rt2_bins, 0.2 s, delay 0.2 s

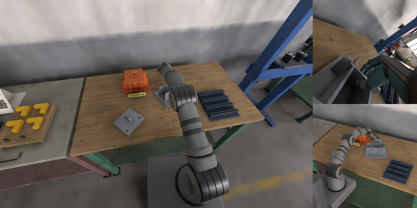R 661 -23 86, 2 -9 -100, 50 -86 9, 23, tips 12 21 104, 20 57 106, 6 57 105. Base. Camera 15 155 696, 61 -3 -79, -5 -100 0

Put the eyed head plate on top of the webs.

0 128 128 149 128 128 128 179 128 128 128 128 128 128 128 128 128 128 128 128
